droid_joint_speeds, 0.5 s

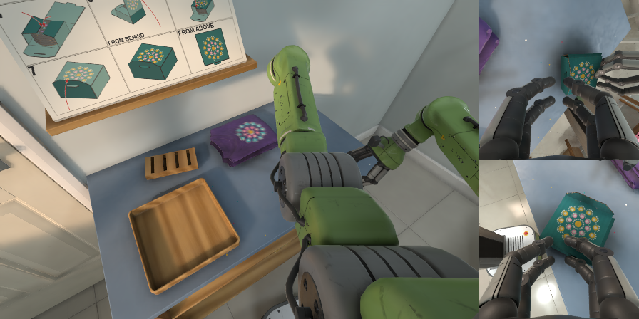R joints 18 -30 59 62 75 -117 32, 420 -155 847, 9 59 -81, 99 -15 1, 16, tips 18 -16 146, 18 16 147, -18 17 147, -18 -16 146. L joints -19 21 33 45 68 -132 122, 520 -42 905, -22 -26 -94, -60 -72 34, 12, tips 19 14 146, 18 -14 147, -18 -14 147, -18 14 147. Torso joints 775. Base. Camera 159 273 1399, 60 -19 -77, -32 -95 -2

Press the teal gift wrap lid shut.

[-0.12, 0.21, 0.25, -0.32, 0.00, -0.33, 0.65, 0.88, 0.000, 0.000, 0.000, 0.000, -0.003, -0.002, 0.000, -0.008, -0.002, 0.000, 0.000, 0.000, -0.12, -0.54, 0.17, 0.67, -0.11, 0.02, -0.71, 0.90, 0.000, 0.000, 0.000, 0.000, 0.000, 0.000, 0.000, 0.000, 0.000, 0.000, 0.000, 0.000, 0.000, 0.000, 0.000, 0.000]
